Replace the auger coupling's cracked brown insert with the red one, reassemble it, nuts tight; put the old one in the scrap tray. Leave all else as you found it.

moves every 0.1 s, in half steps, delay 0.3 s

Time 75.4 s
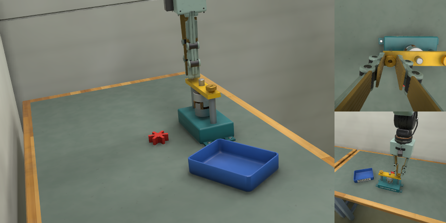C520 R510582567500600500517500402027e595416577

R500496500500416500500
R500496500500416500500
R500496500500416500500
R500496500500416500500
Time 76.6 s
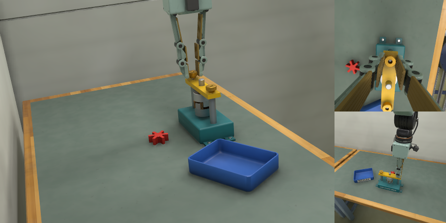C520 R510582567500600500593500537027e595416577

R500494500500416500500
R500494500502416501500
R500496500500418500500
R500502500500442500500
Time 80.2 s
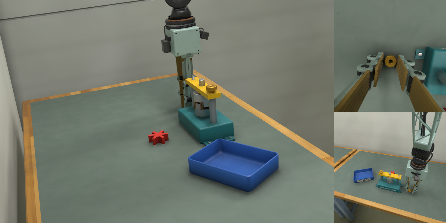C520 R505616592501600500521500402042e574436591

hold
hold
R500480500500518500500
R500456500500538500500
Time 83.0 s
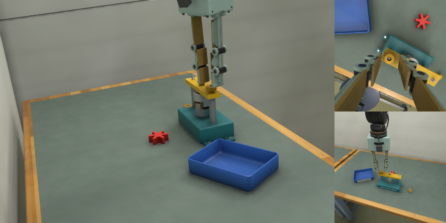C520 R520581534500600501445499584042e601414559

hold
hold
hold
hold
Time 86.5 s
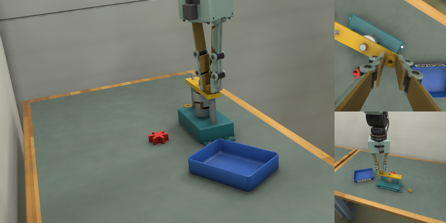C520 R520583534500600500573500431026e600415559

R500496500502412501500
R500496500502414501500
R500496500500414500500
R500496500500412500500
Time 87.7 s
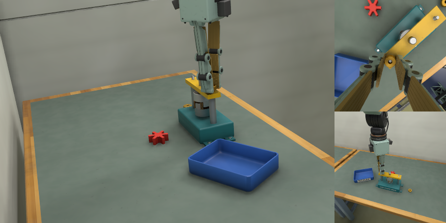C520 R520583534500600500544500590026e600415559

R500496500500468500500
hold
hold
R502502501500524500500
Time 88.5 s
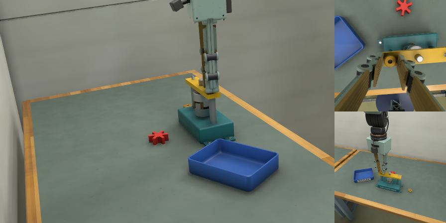C520 R520582534500600500503500600034e601414559

R500500500500588500500
R500500500500586500500
R500500500500586500500
R500500500500586500500
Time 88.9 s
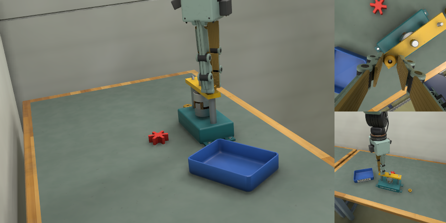C520 R520582534500600500560500580034e601414559

R500500500500588500500
R500500500500588500500
R500498500500586500500
R500500500500586500500
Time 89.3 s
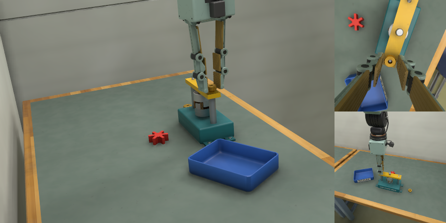C520 R520583534500600500595500530034e600415559

R500502500500586500500
R500500500500586500500
R500500500500586500500
R500500500500588500500
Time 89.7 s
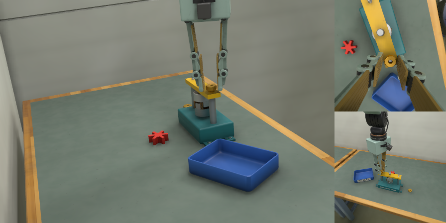C520 R520582534500600500595500468034e600415559

R500500500500588500500
R500500500500586500500
R500500500500586500500
R500500500500586500500
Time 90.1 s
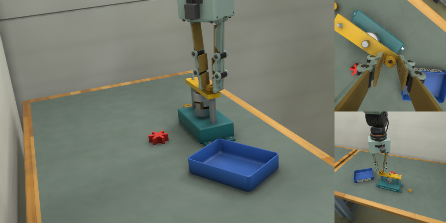C520 R520583534500600501558500419034e600415559

R500500500500586500500
R500500500499588502500
R500500500499588502500
R500500500500586500500
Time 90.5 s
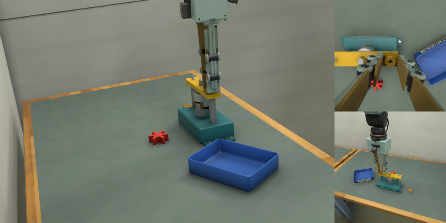C520 R520583534500600500501500400034e600415559

R500500500500586500500
R501500498500586500500
R501498498500586500500
R500500500500588500500
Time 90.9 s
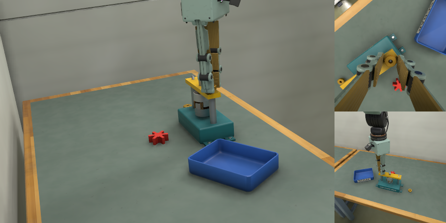C520 R520583534500600500442500419034e600415559

R499502502498588499500
R500500500498586499500
R500500500500586500500
R501500498500586500500
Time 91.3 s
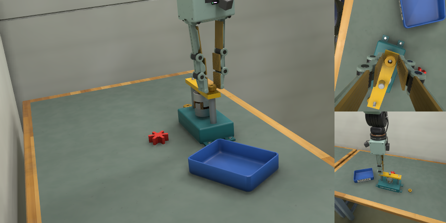C520 R520583534500600500405500468034e600415559

R500500500500586500500
R499500502500588500500
R500500500500588500500
R500500500500588500500
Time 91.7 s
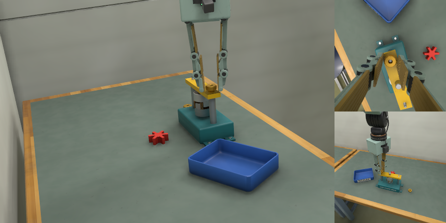C520 R520583534500600500404500529034e600415559

R500500500500576500484
R500500500500544500500
hold
hold
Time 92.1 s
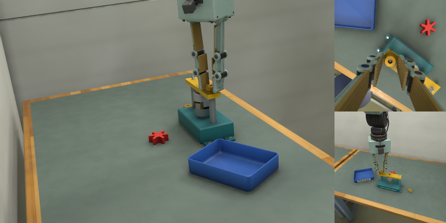C520 R520583534500600500440500580034e600415559

R500500500500500500500
hold
hold
hold
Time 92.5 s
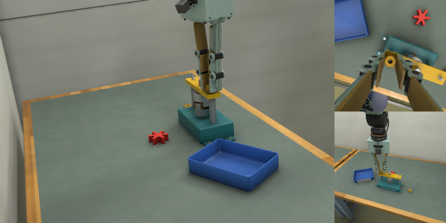C520 R520583534500600500451500587026e600415559

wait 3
R500500500500464500500
R500500500500430500500
R500500500500414500500
R500500500500414500500
R500500500500412500500
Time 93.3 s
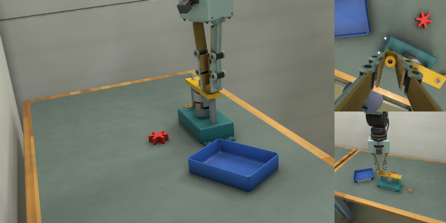C520 R520583534500600500431500573026e600415559

R500500500500412500500
R500500500500412500500
R500500500500414500500
R500500500500414500500
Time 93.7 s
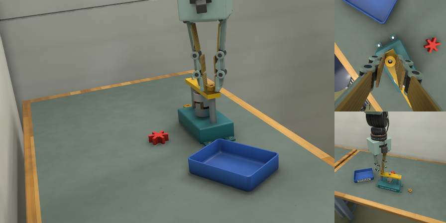C520 R520583534500600500402500518026e600415559

R500500500500414500500
R500500500500414500500
R500500500500412500500
R500500500500412500500
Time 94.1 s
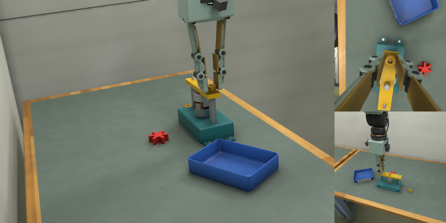C520 R520583534500600500409500458026e600415559

R500500500500414500500
R500500500500414500500
R500500500500412500500
R500500500500412500500
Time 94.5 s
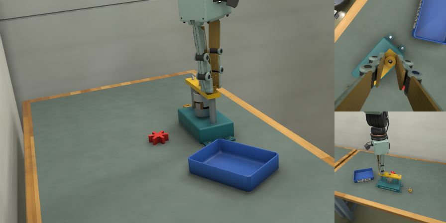C520 R520582534500600500451500413026e600415559

R500500500500414500500
R500500500500414500500
R500500500500414500500
R500500500500412500500
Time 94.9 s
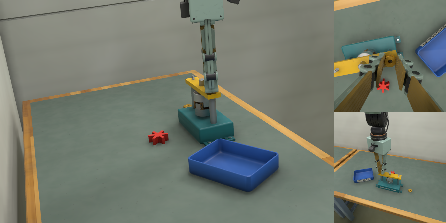C520 R520582534500600500511500401026e600415559

R500500500500412500500
R500500500500412500500
R500500500500414500500
R500500500500414500500
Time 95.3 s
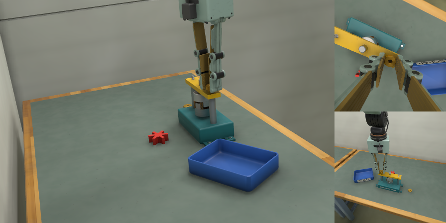C520 R520582534500600500568500426026e600415559

R500500500500414500500
R500500500500412500500
R500500500500412500500
R500500500500414500500
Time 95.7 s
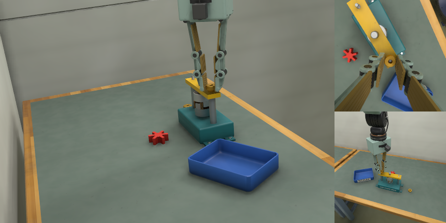C520 R520582534500600500598500479026e601415559

R500500500500414500500
R500500500500414500500
R500500500500412500500
R500500500500412500500
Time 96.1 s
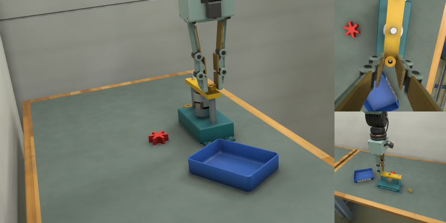C520 R520582534500600500592500540026e601414559

R500500500500414500500
R500500500500414500500
R500500500500414500500
R500500500500412500510
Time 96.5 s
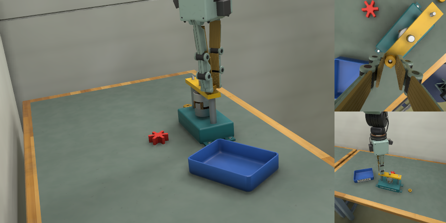C520 R520582534500600500551500586026e601414559

R500500500500434500507
R500500500500468500500
hold
hold
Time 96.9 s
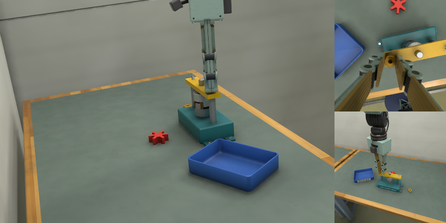C520 R520582534500600500495500600030e601414559

R500500500500522500500
R500500500500556500500
R500500500500580500500
R500500500500588500500
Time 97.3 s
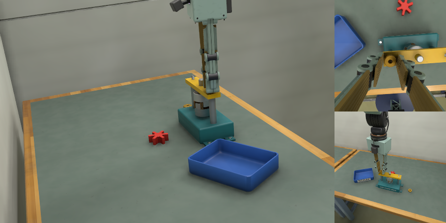C520 R520582534500600500497500600034e601414559

R500500500500588500500
R500500500500588500500
R500500500500586500500
R500500500500586500500
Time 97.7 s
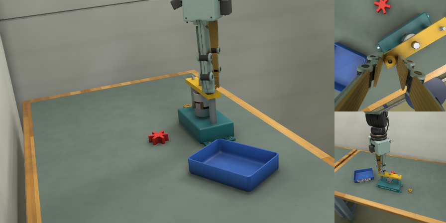C520 R520582534500600500554500584034e601414559

R500500500500586500500
R500500500500588500500
R500500500500588500500
R500500500500586500500
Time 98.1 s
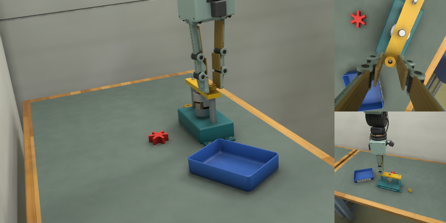C520 R520582534500600500593500538034e601414559

R500500500500586500500
R500500500500586500500
R500500500498588499500
R500500500498588499500
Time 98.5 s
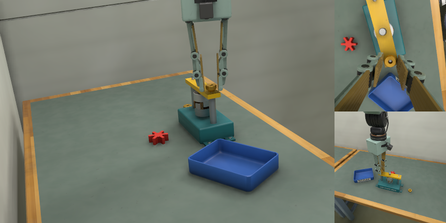C520 R520582534499600500597501476034e601414559

R500500500500586500500
R500500500500586500500
R500500500500586500500
R500500500500586500500
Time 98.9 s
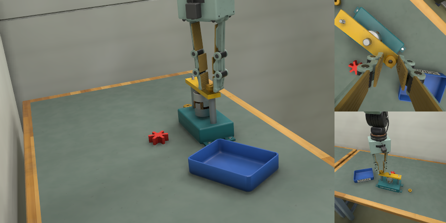C520 R520582534500600500565500424034e601414559

R501500498500586500500
R500500500500588500500
R499500502500588500500
R500500500498586499500
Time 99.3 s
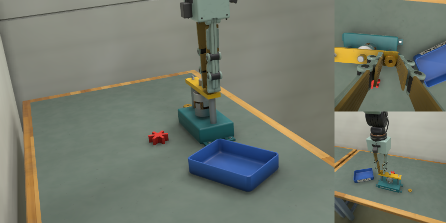C520 R520582534500600500508500400034e601414559

R500500500498586499500
R500500500500586500500
R500500500500588500500
R501500498500586500500
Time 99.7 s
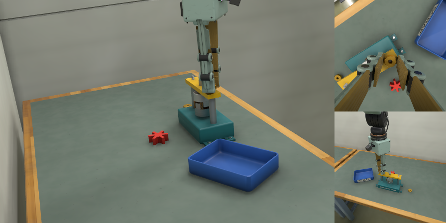C520 R520582534500600500448500414034e601414559

R500500500500586500500
R500500500500586500500
R500502500500588500500
R500500500500588500500
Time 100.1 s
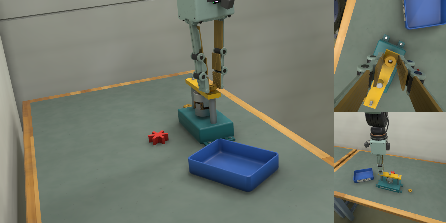C520 R520582534500600500408500461034e601414559

R500500500500586500500
R500500500500586500500
R500500500500586500500
R500500500500588500500
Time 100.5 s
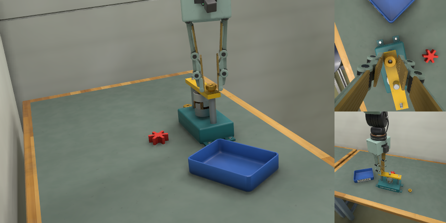C520 R520582534500600500403500522034e600415559

R500500500500586500500
R500500500500576500484
R500500500500546500500
hold
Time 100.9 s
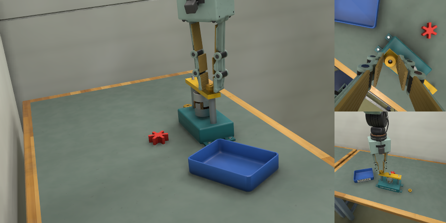C520 R520582534500600500434500575034e600415559

hold
hold
hold
hold
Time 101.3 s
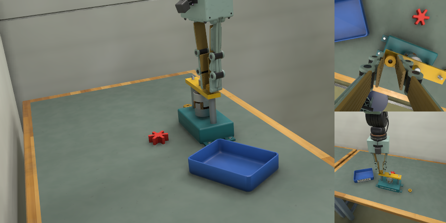C520 R520582534500600500450500587027e601415559

hold
R500500500500466500500
R500500500500430500500
R500500500500414500500
R500500500500414500500
R500500500500414500500
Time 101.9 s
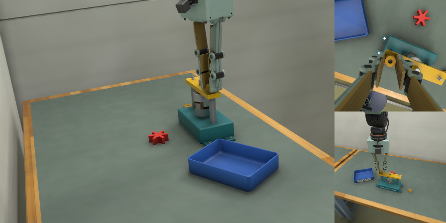C520 R520582534500600500437500578026e601415559

R500500500500412500500
R500500500500412500500
R500500500500414500500
R500500500500414500500
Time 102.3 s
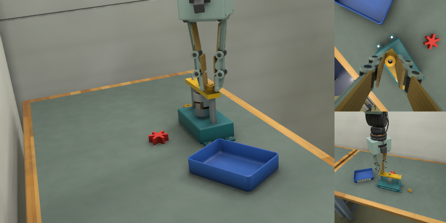C520 R520582534500600500404500527026e601414559

R500500500500412500500
R500500500500412500500
R500500500500414500500
R500500500500414500500
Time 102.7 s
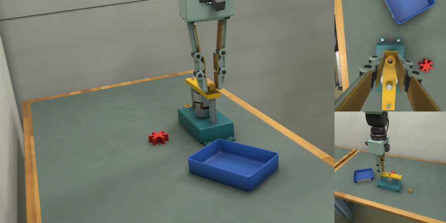C520 R520582534500600500406500465026e601414559

R500500500500412500500
R500500500500412500500
R500500500500414500500
R500500500500414500500
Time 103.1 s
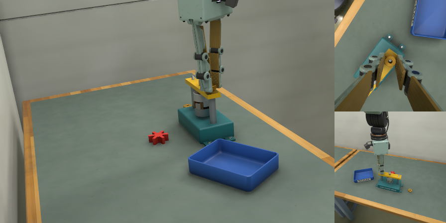C520 R520582534500600500444500417026e600415559

R500500500500412500500
R502500501500412500500
R502500501500414500500
R502500501500414500500
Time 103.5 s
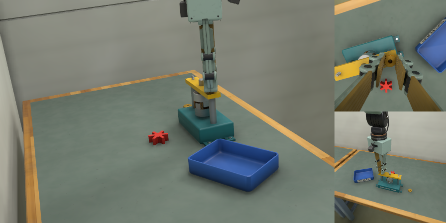C520 R520582534500600500503500400026e600415559

R500500500500414500500
R500500500500414500500
R500500500500412500500
R500500500500412500500
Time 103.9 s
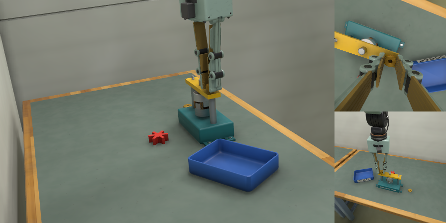C520 R520582534500600500561500421026e600415559

R500500500500412500500
R500500500500414500500
R500500500500414500500
R500500500500412500500
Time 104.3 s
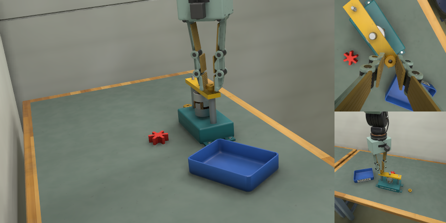C520 R520582534500600500596500472026e600415559

R500500500500412500500
R500500500500414500500
R500500500500414500500
R500500500500414500500
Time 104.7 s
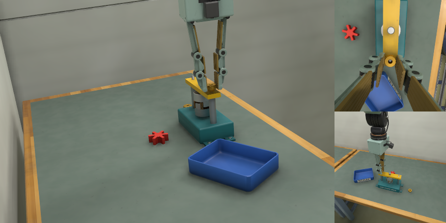C520 R520582534500600500594500533026e600415559

R500500500500412500500
R500500500500412500500
R500500500500414500500
R500500500500414500510
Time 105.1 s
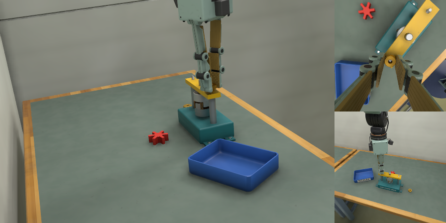C520 R520582534500600500557500582026e601414559

R500500500500434500508
R500500500500468500500
hold
hold
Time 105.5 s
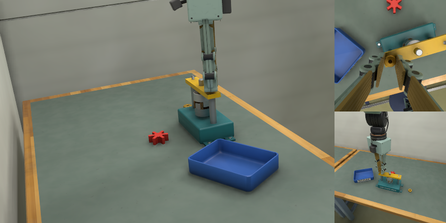C520 R520582534500600500499500600026e601414559

R500500500500522500500
R500500500500556500500
R500500500500580500500
R500500500500588500500
